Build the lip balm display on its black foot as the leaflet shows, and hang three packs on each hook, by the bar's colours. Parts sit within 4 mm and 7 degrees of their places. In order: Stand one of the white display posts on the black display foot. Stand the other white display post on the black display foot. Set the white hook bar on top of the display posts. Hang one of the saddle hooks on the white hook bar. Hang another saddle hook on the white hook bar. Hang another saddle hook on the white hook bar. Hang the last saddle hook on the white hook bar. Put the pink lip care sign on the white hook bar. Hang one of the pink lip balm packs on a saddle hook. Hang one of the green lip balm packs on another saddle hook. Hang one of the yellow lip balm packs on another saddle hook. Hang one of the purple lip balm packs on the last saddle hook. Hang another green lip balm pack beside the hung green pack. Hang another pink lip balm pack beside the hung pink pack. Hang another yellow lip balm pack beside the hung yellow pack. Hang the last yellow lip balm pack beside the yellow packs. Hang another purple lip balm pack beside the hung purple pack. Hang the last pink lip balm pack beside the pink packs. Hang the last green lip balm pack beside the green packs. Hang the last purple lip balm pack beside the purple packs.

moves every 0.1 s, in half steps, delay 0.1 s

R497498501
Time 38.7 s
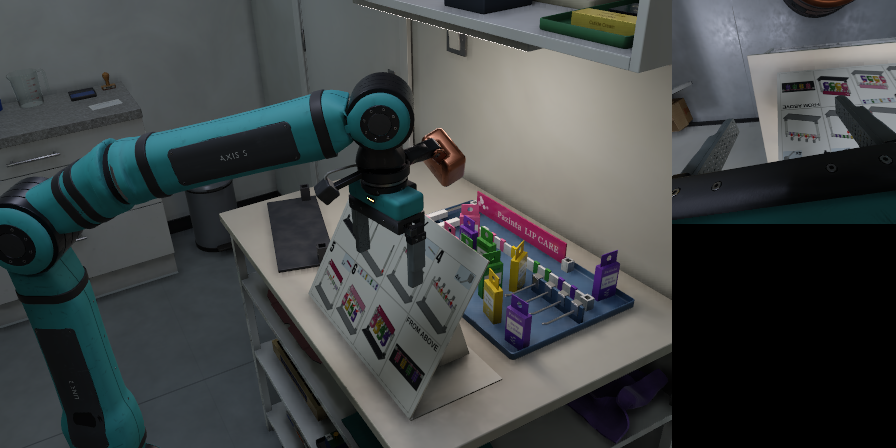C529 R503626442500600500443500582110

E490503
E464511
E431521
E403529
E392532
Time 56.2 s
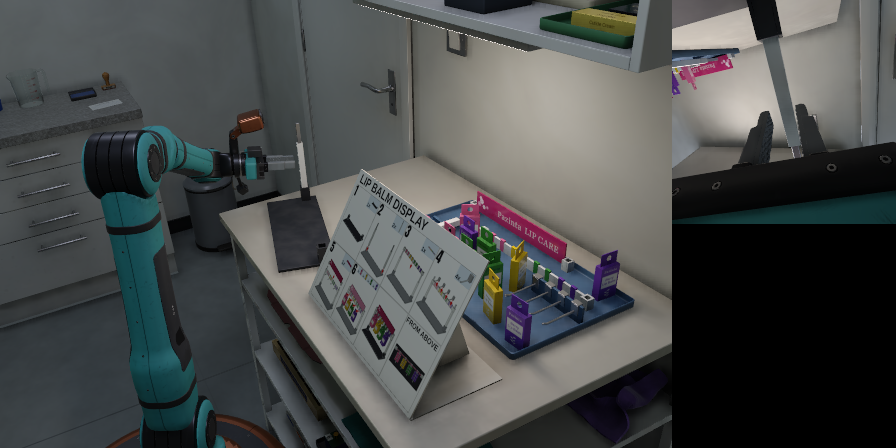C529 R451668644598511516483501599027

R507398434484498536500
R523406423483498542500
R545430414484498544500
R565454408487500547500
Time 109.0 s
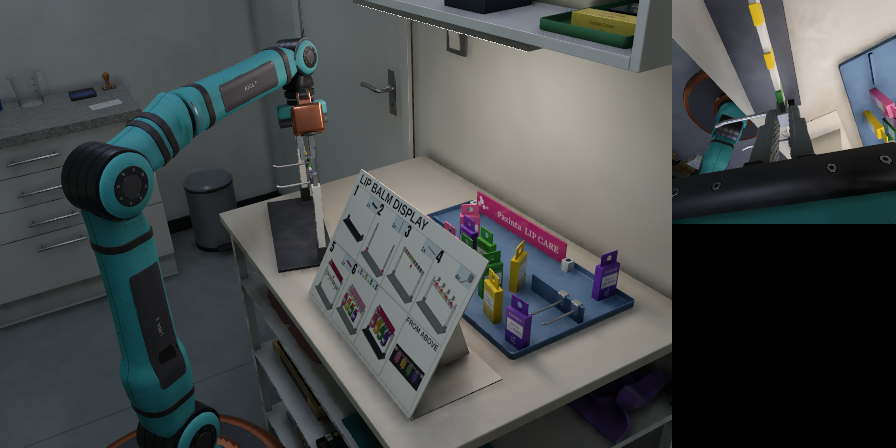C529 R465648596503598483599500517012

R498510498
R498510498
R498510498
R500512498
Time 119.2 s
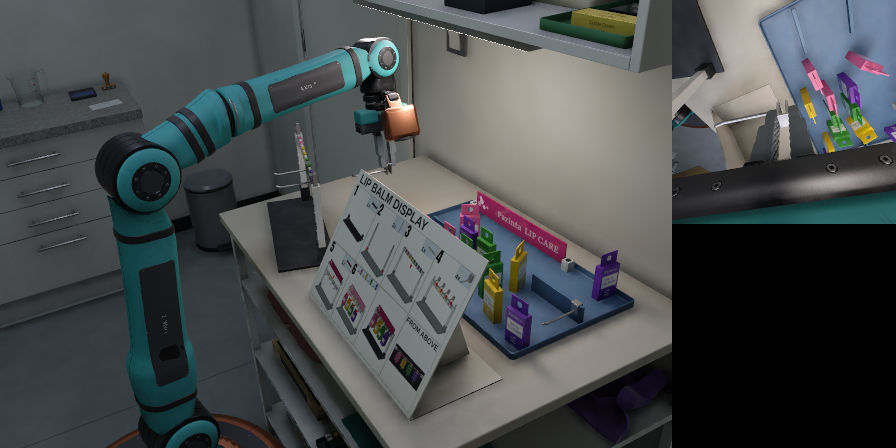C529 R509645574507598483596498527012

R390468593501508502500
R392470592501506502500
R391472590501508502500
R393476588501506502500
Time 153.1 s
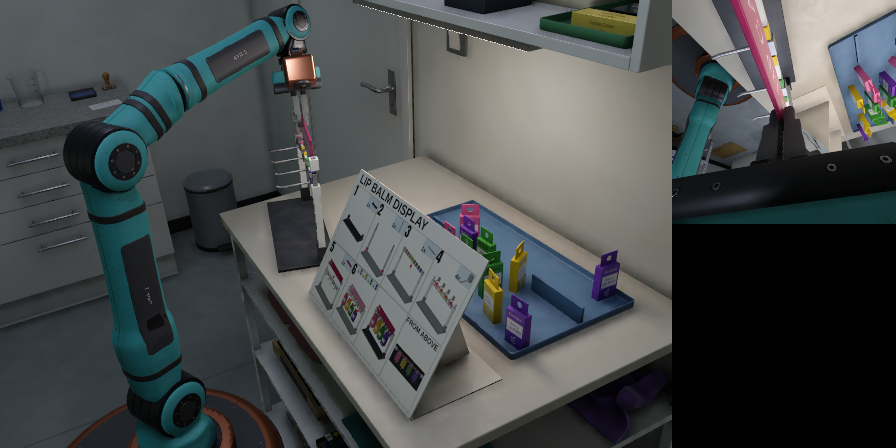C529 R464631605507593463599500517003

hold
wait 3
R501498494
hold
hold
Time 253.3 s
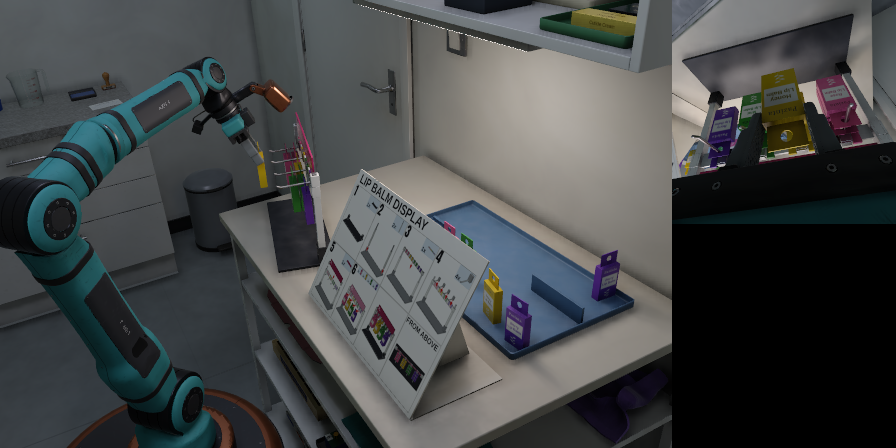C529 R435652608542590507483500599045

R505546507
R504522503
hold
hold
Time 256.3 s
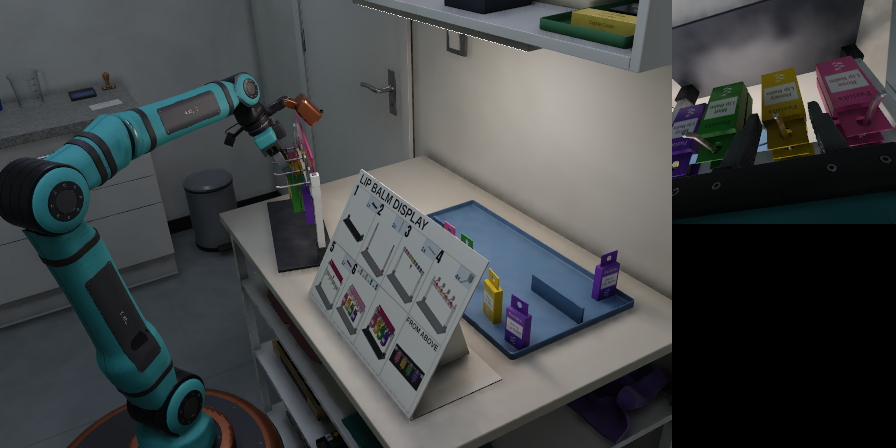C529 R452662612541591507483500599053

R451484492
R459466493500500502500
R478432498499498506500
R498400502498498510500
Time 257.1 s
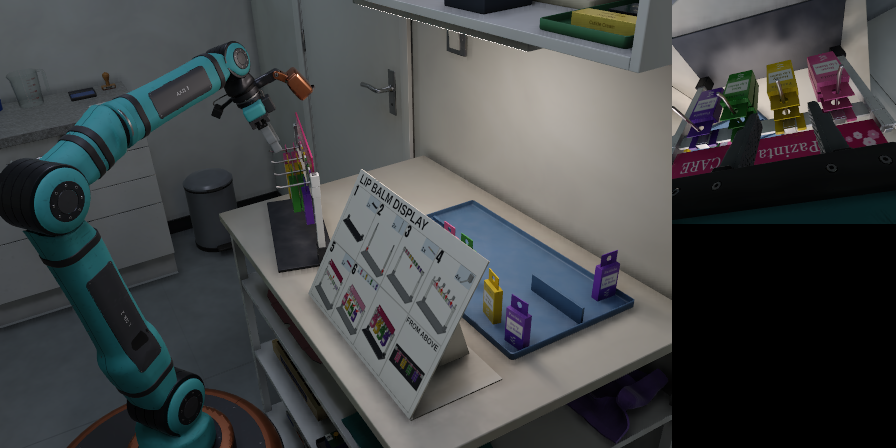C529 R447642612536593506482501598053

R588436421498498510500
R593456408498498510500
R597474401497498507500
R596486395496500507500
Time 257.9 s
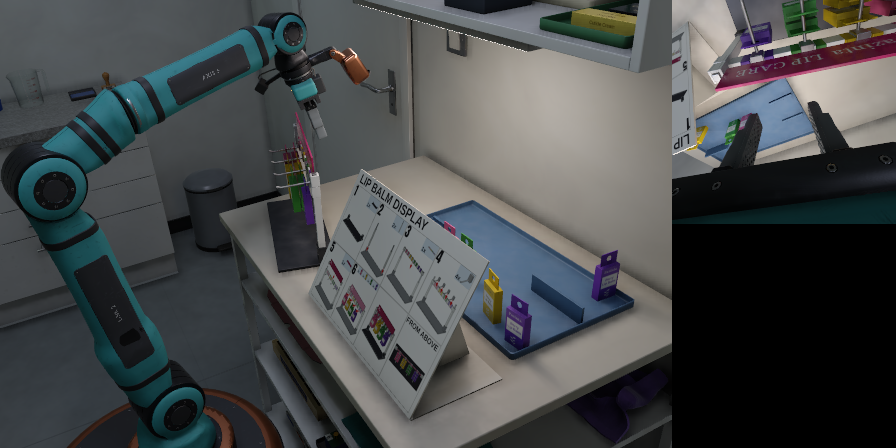C529 R477628584525597505480500598053

R596500393497498505500
R595500391497500505500
R593498391497500505500
R595500392497500505500
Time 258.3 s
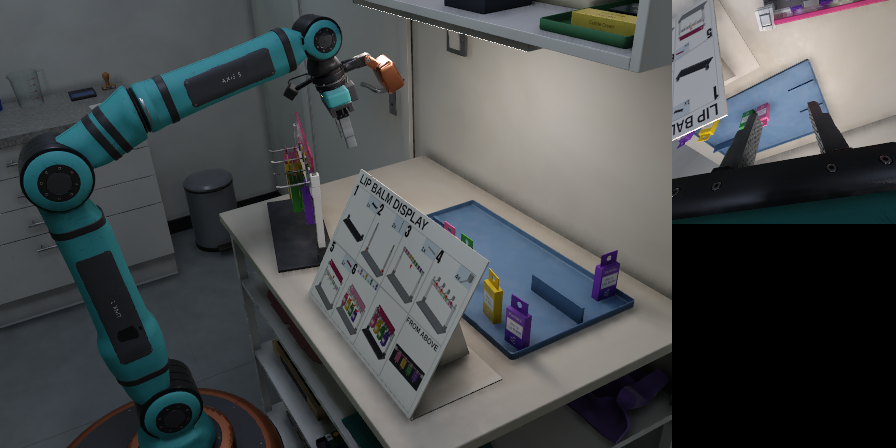C529 R493628566521598504479500598053

R595500394497500505500
R595502394496498507500
R595508394496498507500
R593514394496498507500
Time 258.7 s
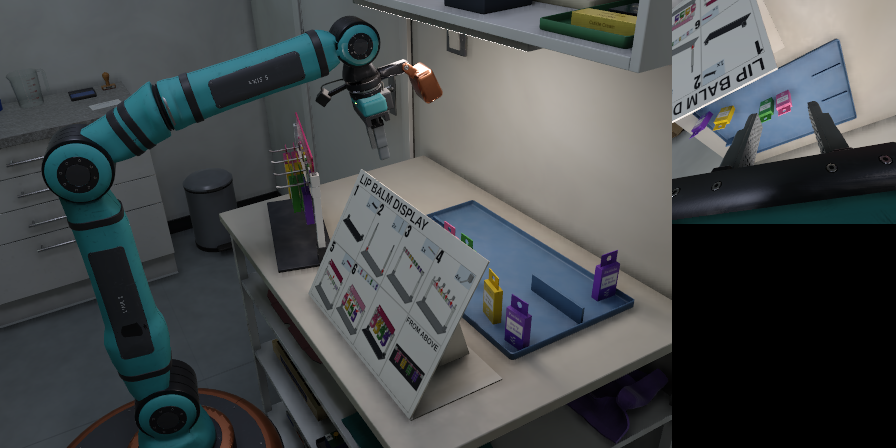C529 R509628549517599503478501598053

R592524396498500508500
R587534397498500508500
R585548401498500508500
R582560404496498507500
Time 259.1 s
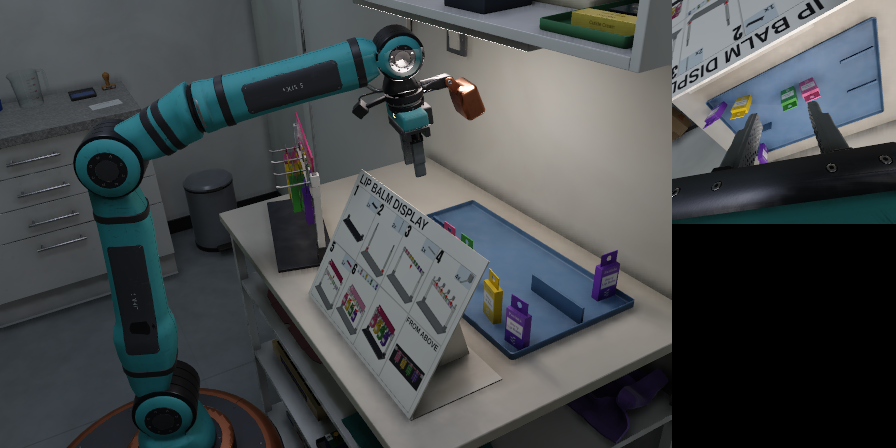C529 R525631531512599503478500597053

R574576410496498507500
R569588417496498507500
R559596426496498507500
R553600433498498508500
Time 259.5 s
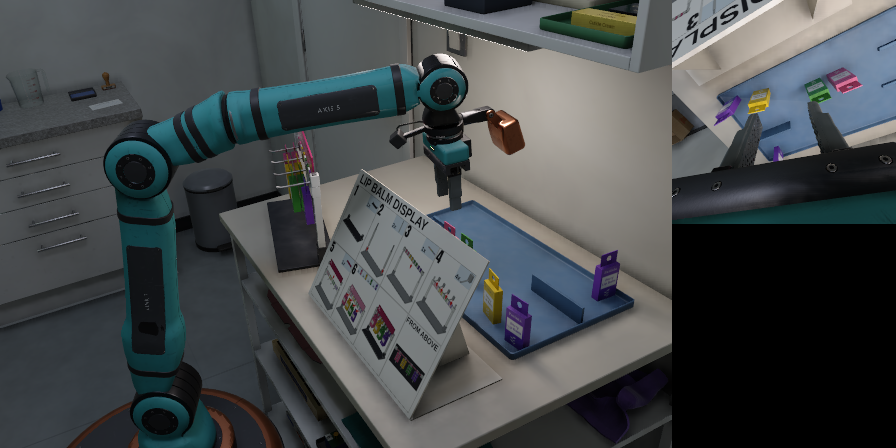C529 R538643516507600501477500597053

R550600440498498508500
R546596448498498508500
R539584460
R530568472
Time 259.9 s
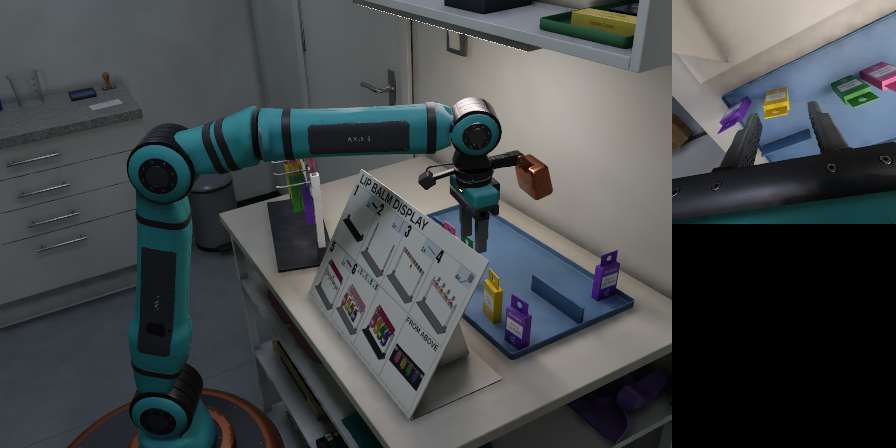C529 R547661505502600501475500597053

R516540486
hold
hold
hold
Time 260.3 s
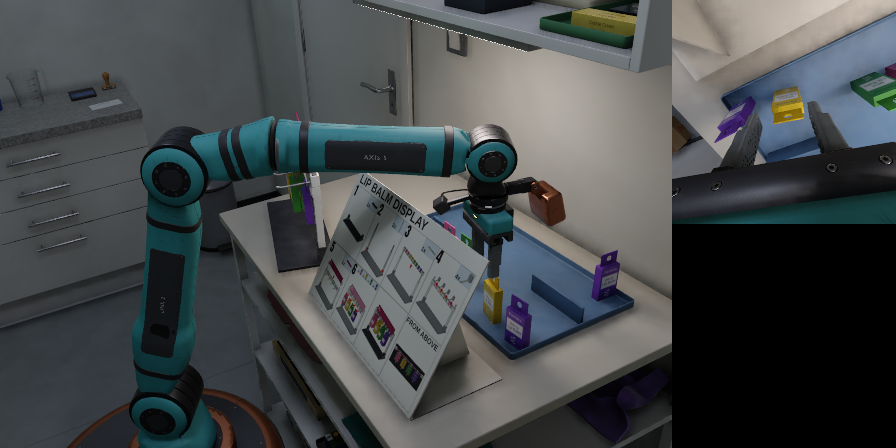C529 R552670501501600500475500597053

hold
hold
hold
R497496503
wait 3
R496498499
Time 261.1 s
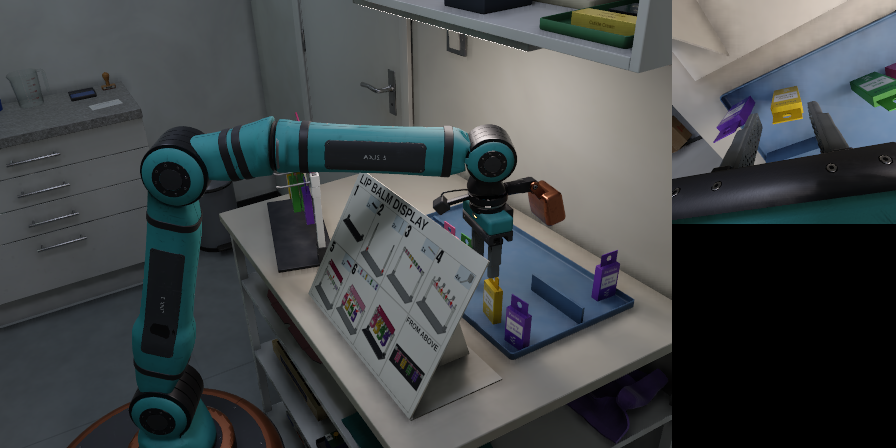C529 R552670501501600500475500597053

hold
R498500500
R501514502
R507532504500502502500
R513550505
R517558506
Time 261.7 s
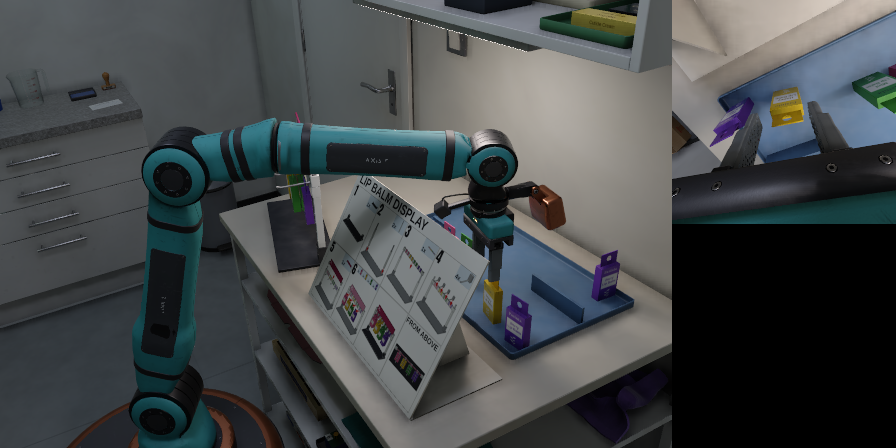C529 R552673502500600500476500597053

R517556506
R513546505
R510530502
hold
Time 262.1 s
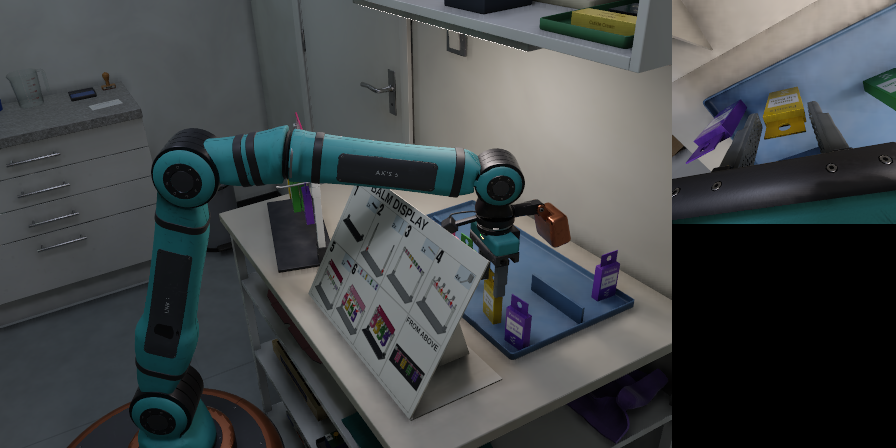C529 R555683503500600500476500597053

hold
hold
R498496501500500498491
hold
hold
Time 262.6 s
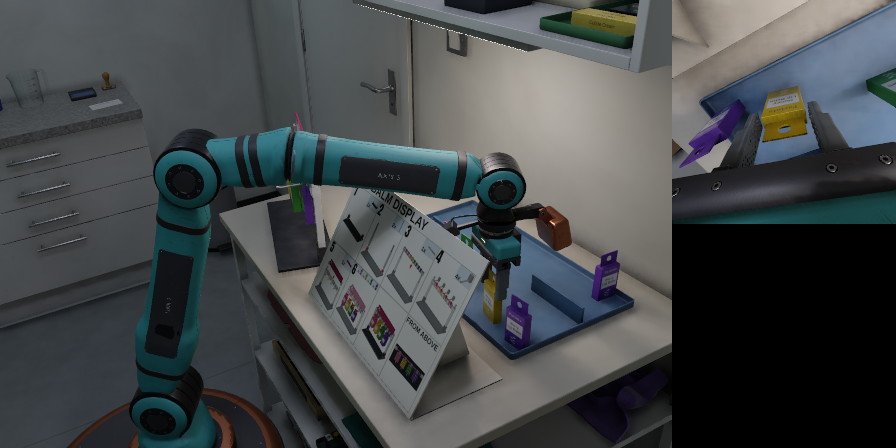C529 R556684503500600500476500597045

hold
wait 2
R502484507
R512470519
R531456541500502500500
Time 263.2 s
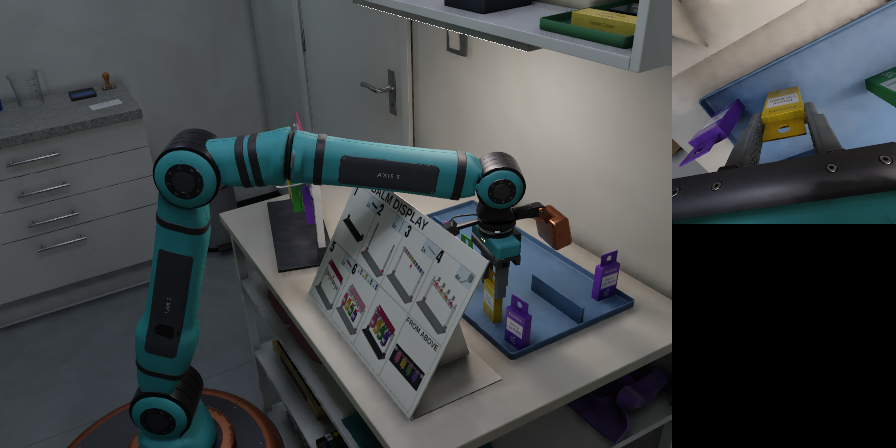C529 R556683503500600500476500597045

R548450563500504500500
R563450579500506500500
R569454588500506500500
R572458590500506500500
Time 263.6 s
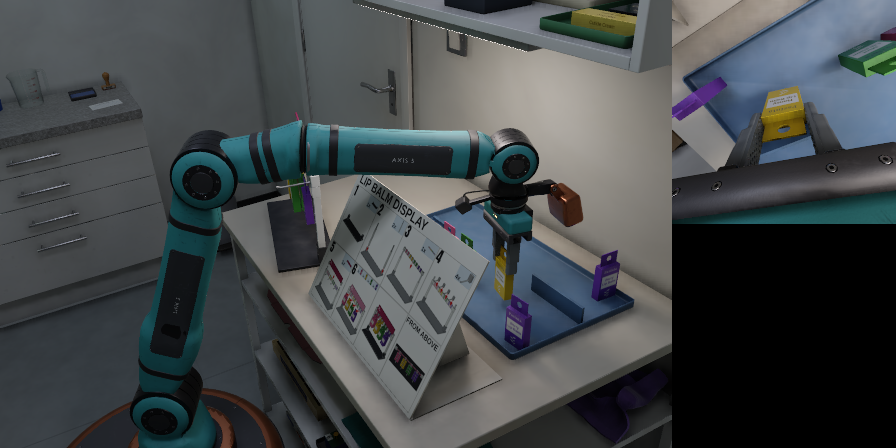C529 R565675513500600500478500598045

R572466591
R569478588500504500500
R565494582500504500500
R554516568500504500500
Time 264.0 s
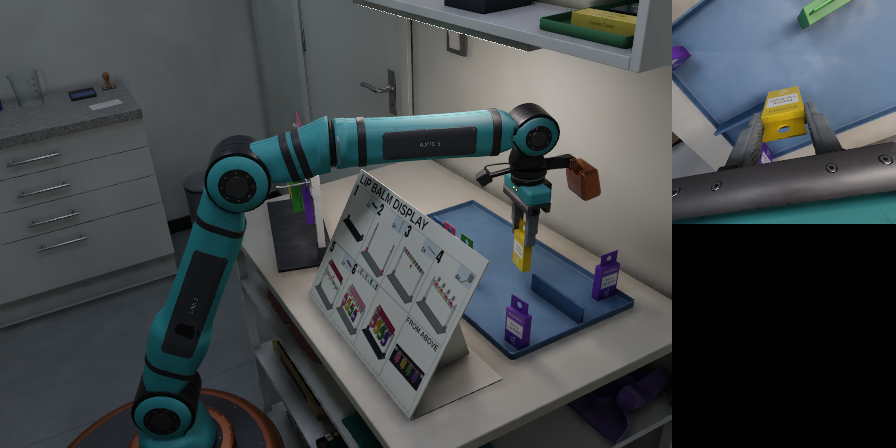C529 R577670528500600499481501598045

R542534555500504498500
R526548535
R514552523
R506550511
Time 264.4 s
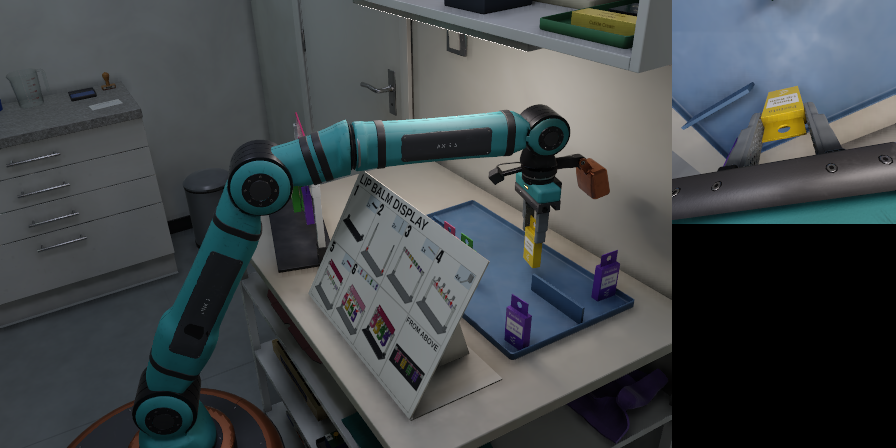C529 R585677537500600499483501599045

R503542507
R500528502
hold
hold
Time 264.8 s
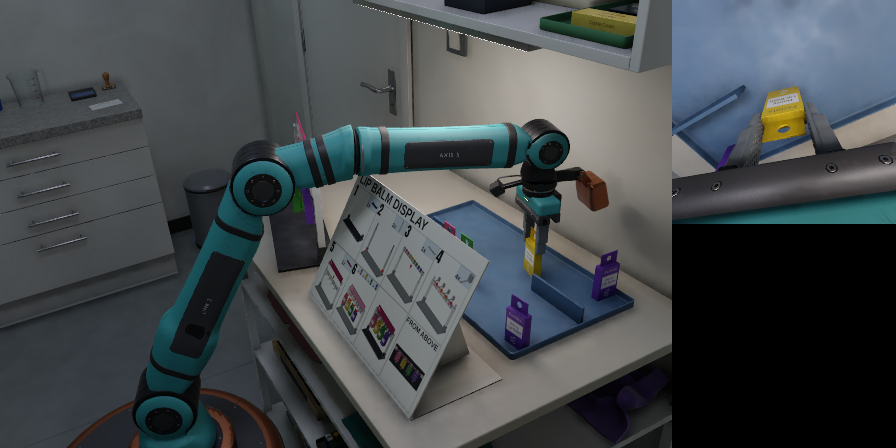C529 R585684538500600499483501599045

hold
R498496502500500500508
hold
hold
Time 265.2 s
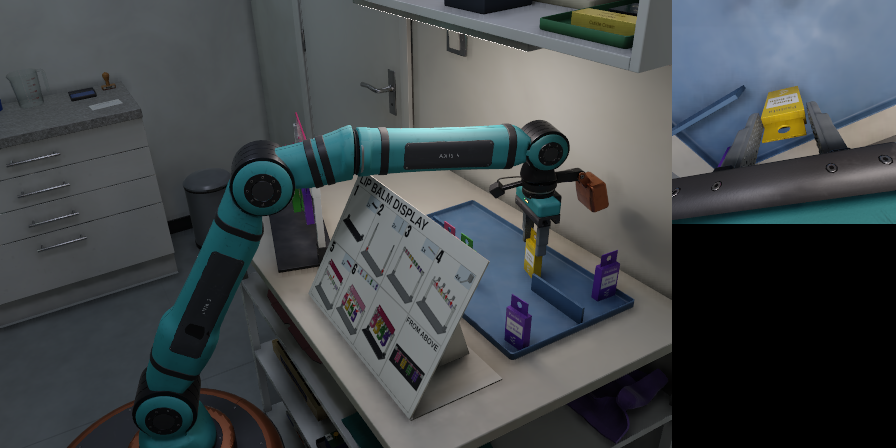C529 R585684538500600500483501599053

hold
hold
hold
R498498500501500492500
R498498500503500482500
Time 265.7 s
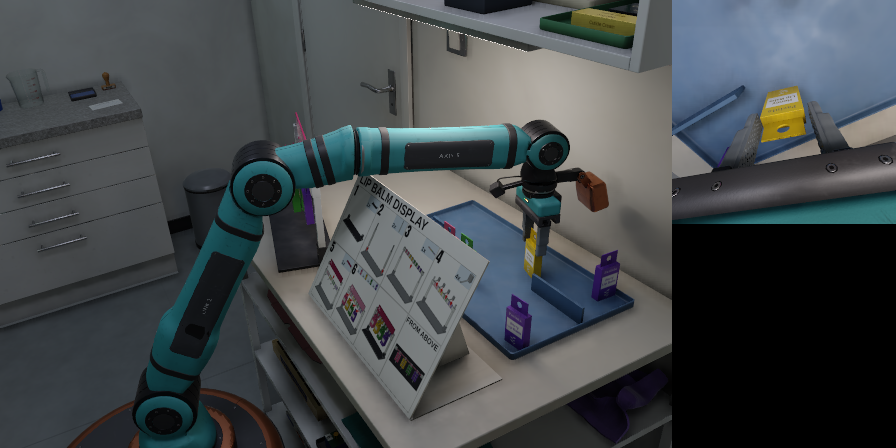C529 R586684538500600500483501599053

R496498499505500470500
R496496499507500459500
R498496502508502453500
R498494502508502451500
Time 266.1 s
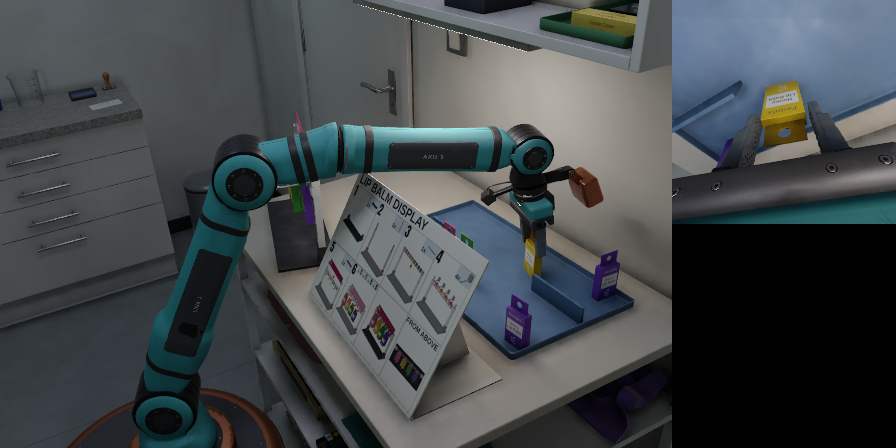C529 R586684538517598503483500599053

R500494502507500459500
R498494500506500466500
hold
R498498500502500490500
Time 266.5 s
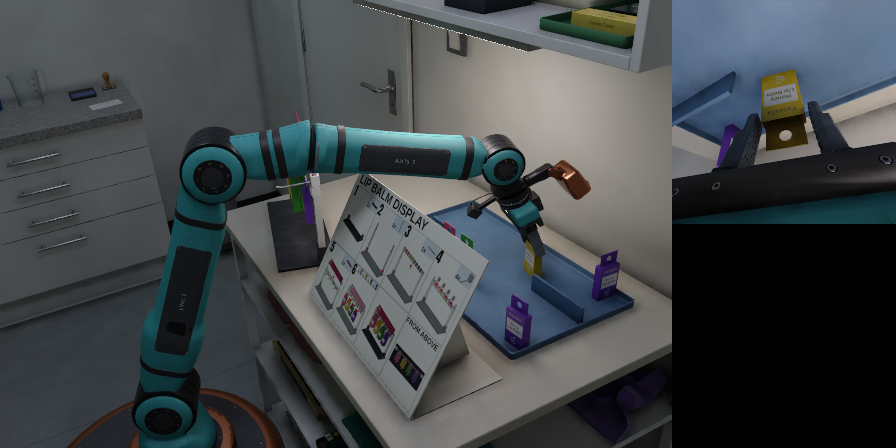C529 R586684538539592506484500599053

hold
R498498502
hold
hold
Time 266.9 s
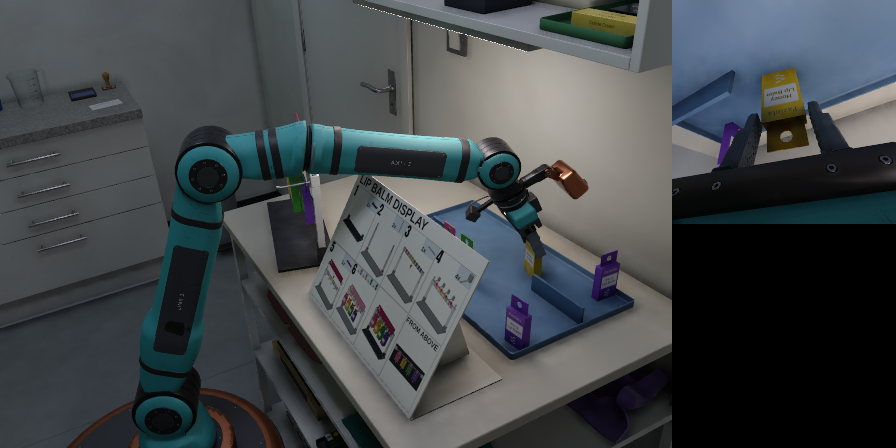C529 R586684538542591507484500599053

hold
R498496500500500500490
hold
hold
hold
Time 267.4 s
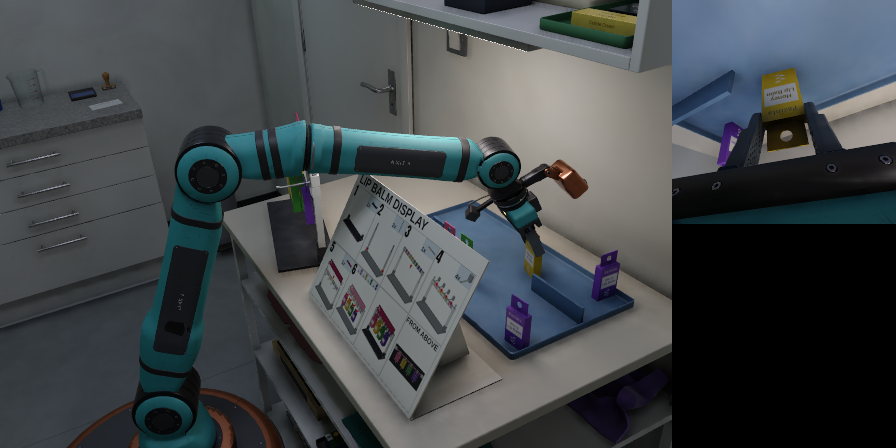C529 R586684538542591507484500599045

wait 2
R496482501
R493466503
R476448510
R454440519
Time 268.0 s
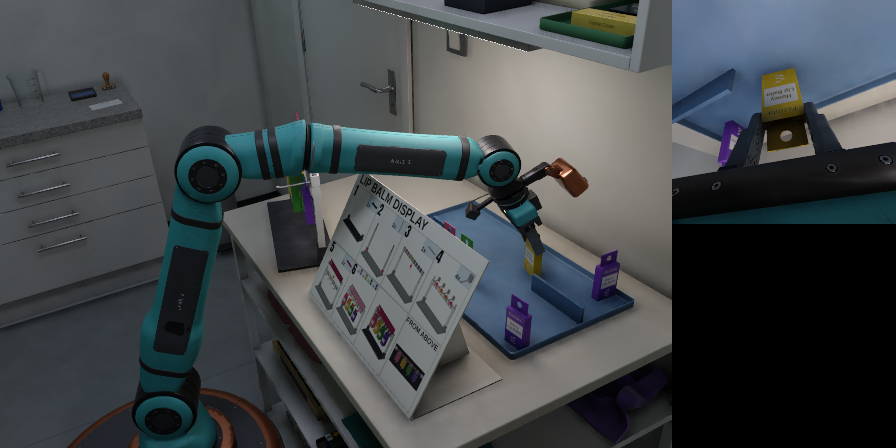C529 R586682538541591507484500599045

R426432530
R407426537
R393422543
R389420546
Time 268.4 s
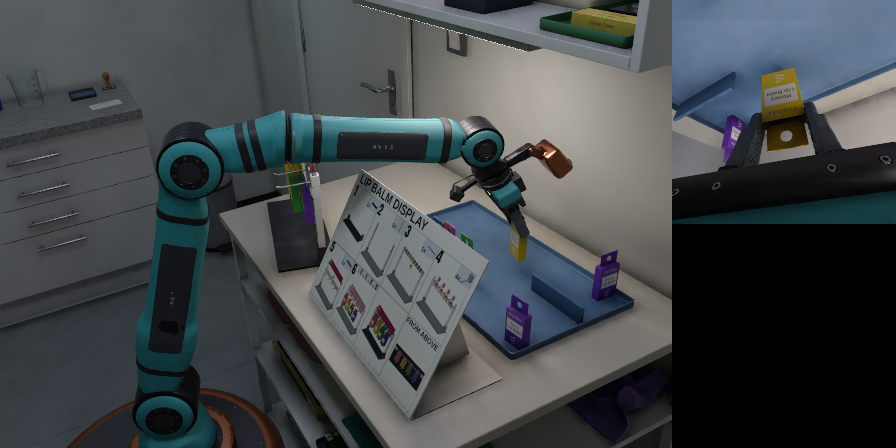C529 R576672542542591507484500599045

R387420548
R384420550
R384420550
R382420549
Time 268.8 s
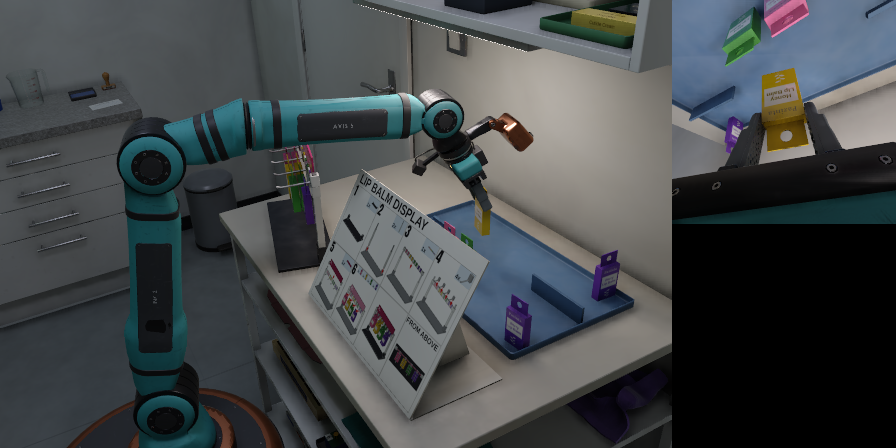C529 R558659550542591507484500599045

R384420550
R382420549
R383420547
R383420547
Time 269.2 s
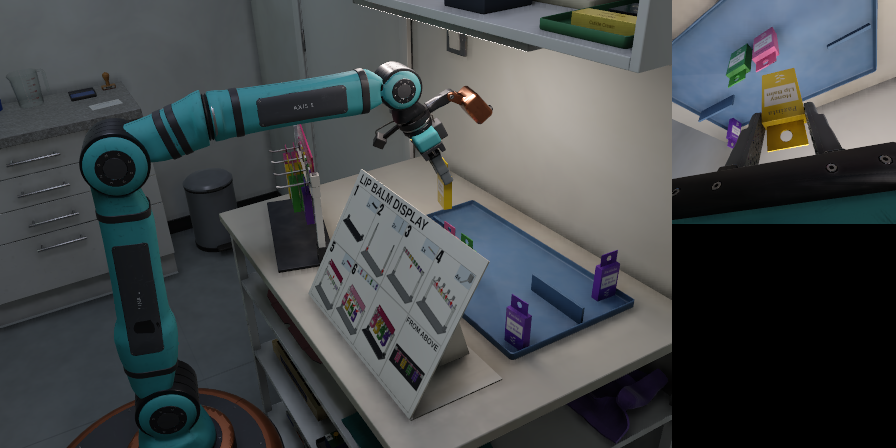C529 R538646559542591506484501599045

R385420548
R384420550
R384420550
R383420547
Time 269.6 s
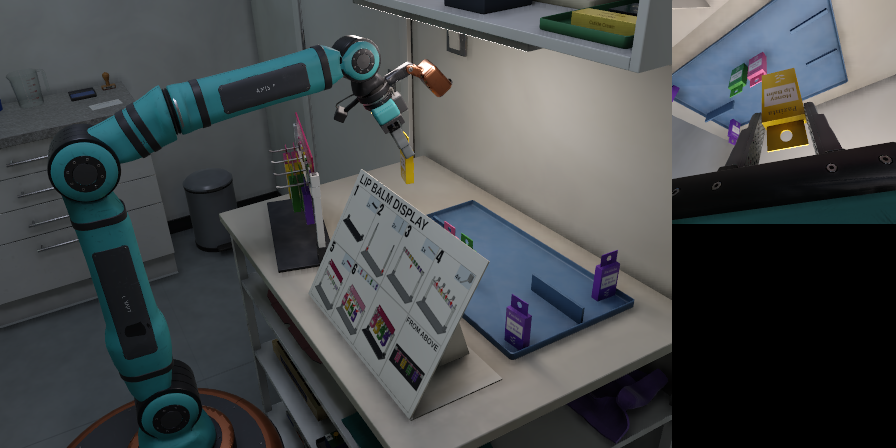C529 R519633567542591506484501599045

R381424547
R379428547
R377436546
R373444546
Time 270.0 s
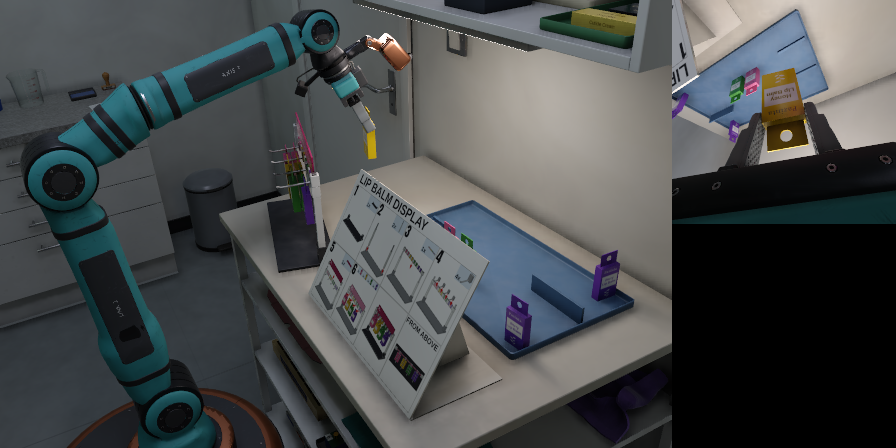C529 R499620575542591506484501599045

R367456545
R363470542
R360488540
R360504538
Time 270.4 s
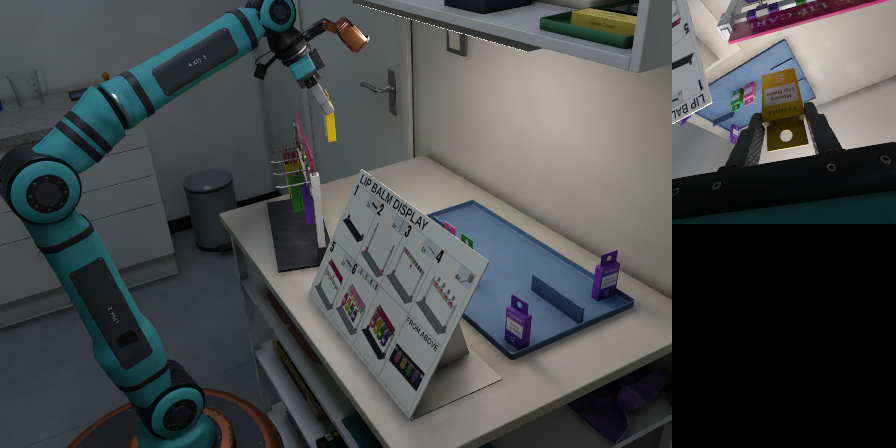C529 R478612582542590506484501599045

R361524534
R365542534
R376562538
R389580547
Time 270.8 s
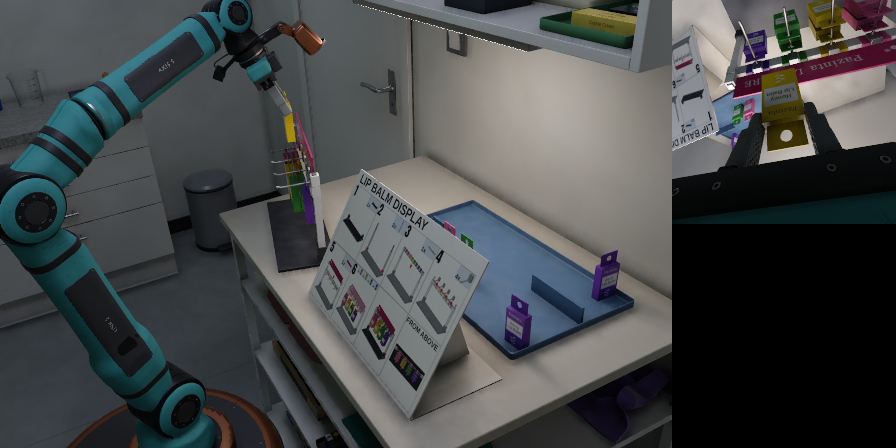C529 R455615589542590506484501599045

R410598554
R429610559
R453620563
R471624562
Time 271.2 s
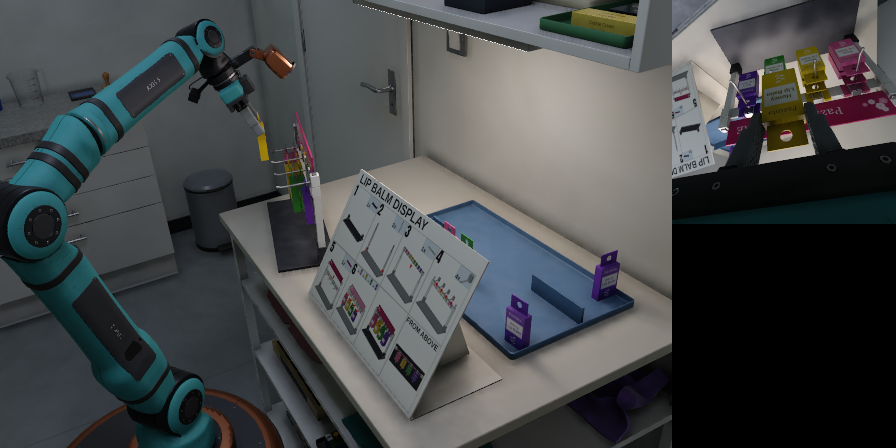C529 R439629597542590506484501599045

R486622559
R494614552
R500596536
R502576523
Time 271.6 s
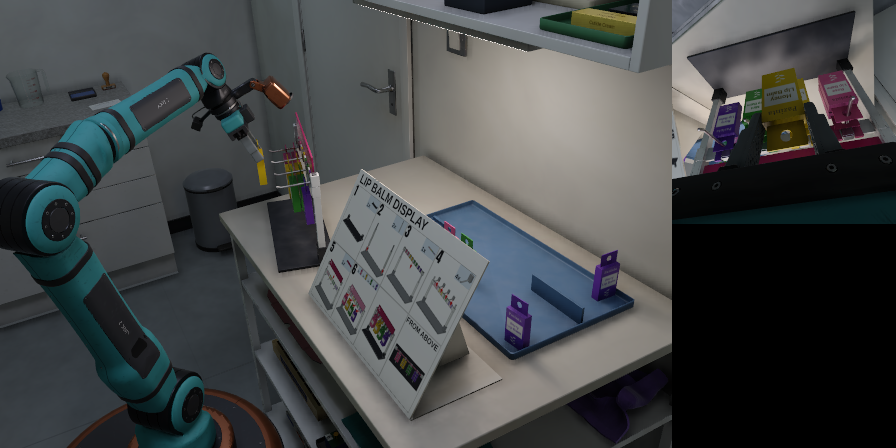C529 R435650607542591506484501599045

R504546511
hold
R500504500
hold
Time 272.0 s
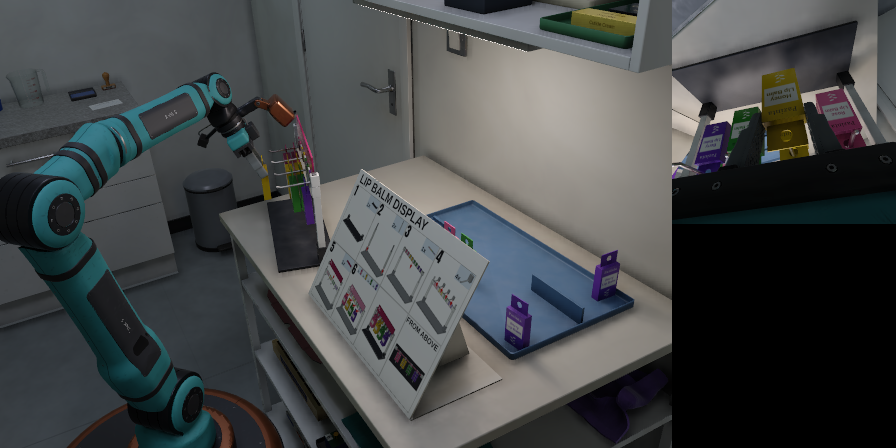C529 R436660610542591506484501599045

hold
hold
hold
R499498496
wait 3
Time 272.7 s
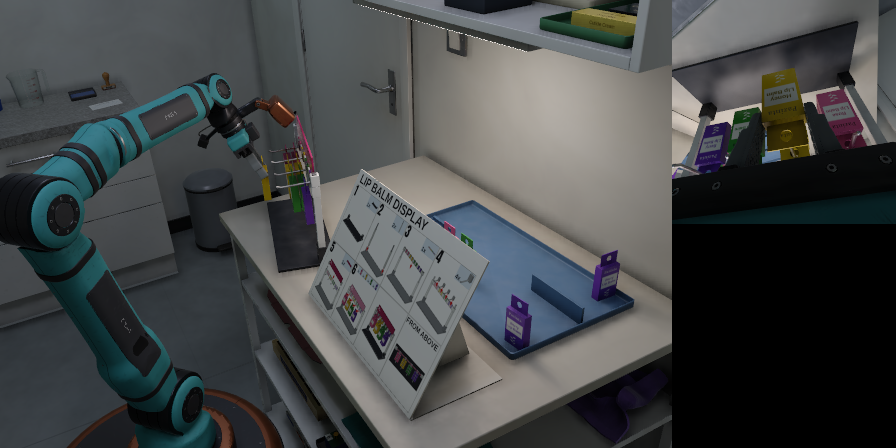C529 R436661610542591507484500599045

hold
R510496500
R524496502
R538498504
R545504508
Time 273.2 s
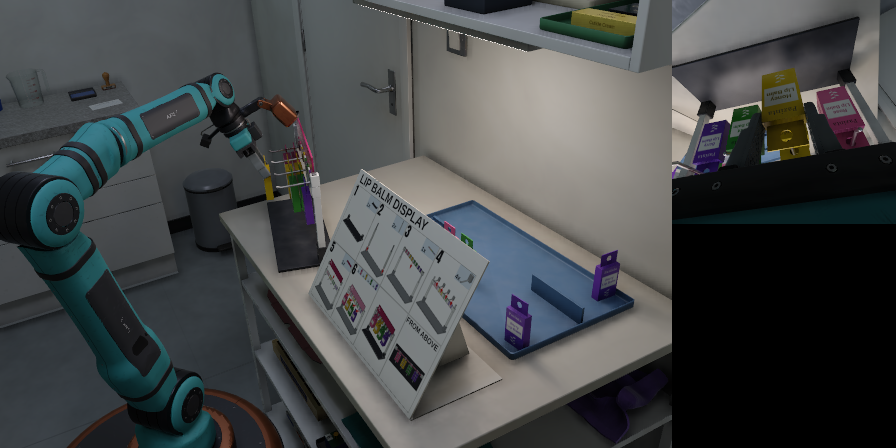C529 R438660610542591507484500599045

R546506506
R540508505
R526504502
hold
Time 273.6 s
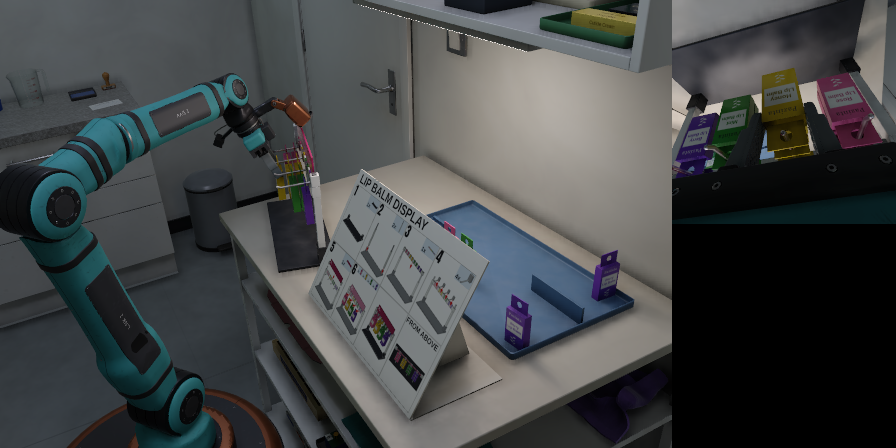C529 R446662611541591507483500599045

hold
hold
R498498500500500500508
hold
hold
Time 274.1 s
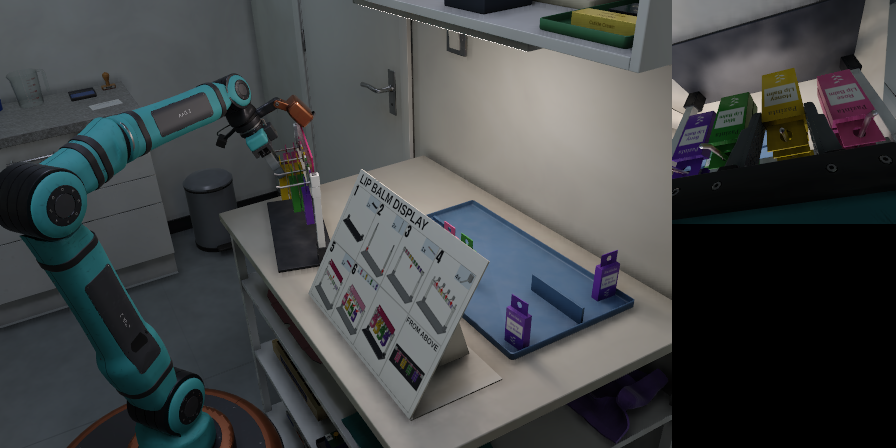C529 R447662611542591507484500599045

hold
hold
hold
R479498494
R461496491
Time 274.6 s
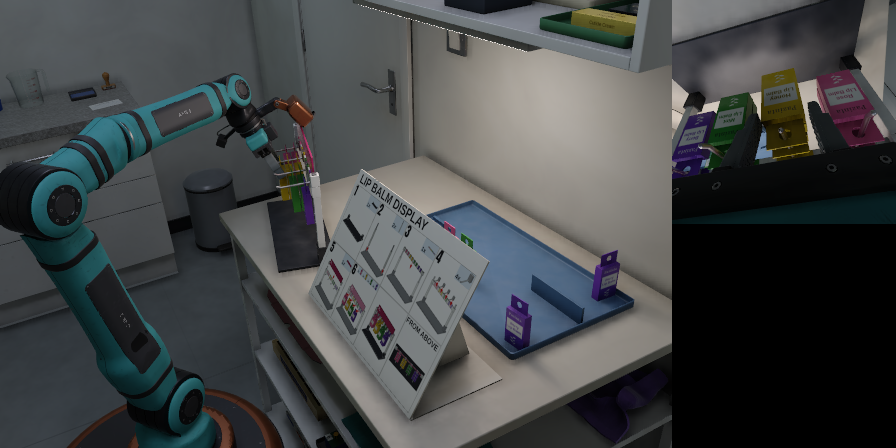C529 R447662612541591507484500599053

R453484490500498500500
R459466493500496502500
R480432501497494506500
R497400504496492510500
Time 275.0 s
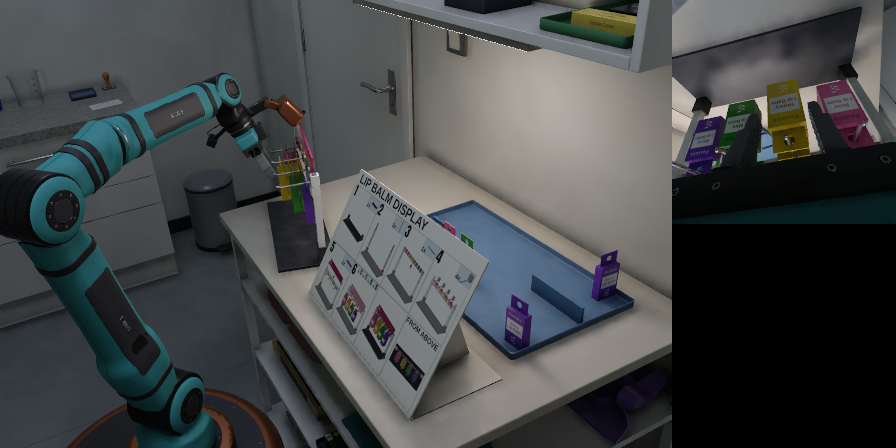C529 R440660610541591507483500598053

R520378502494492511500
R536374493494490511500
R556388469494490511500
R574408445495490511500
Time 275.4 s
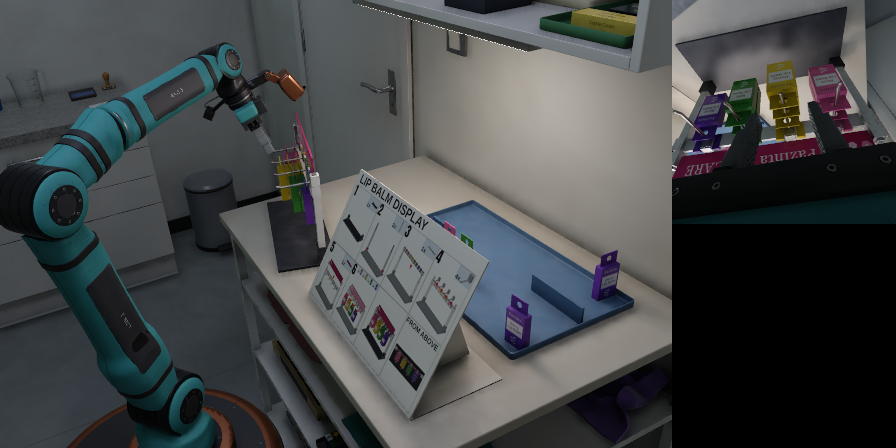C529 R442642611536593506478502598053

R587434420495492511500
R595456407496492509500
R595474397496494507500
R595486394496494505500
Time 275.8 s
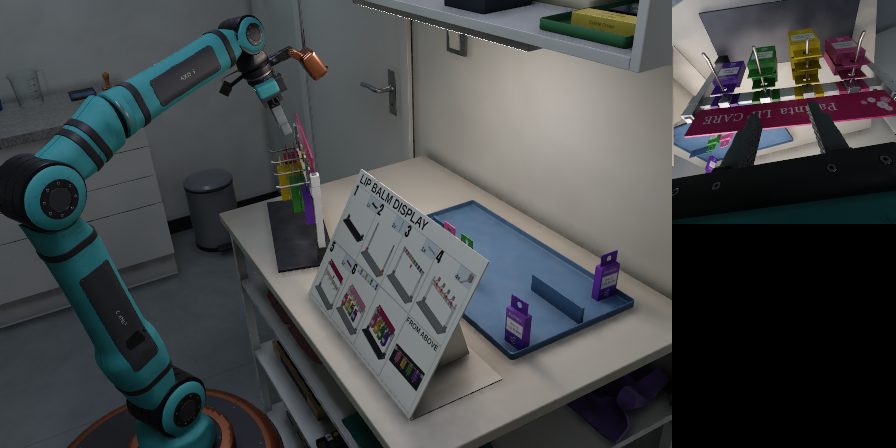C529 R456630600529596505472503596053

R595494393497496503500
R594498393497494503500
R593498391497494503500
R594500392496494505500
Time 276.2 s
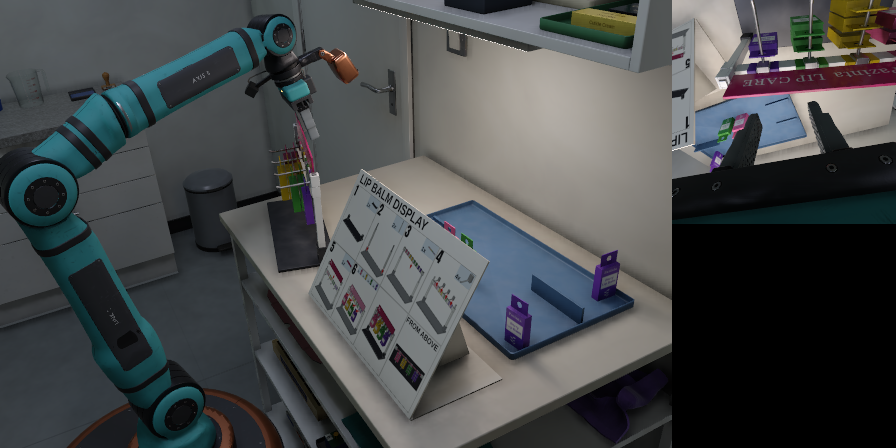C529 R472628583525597505469503595053

R594500391496496505500
R595502392496496505500
R594500392496496505500
R595500392496496505500
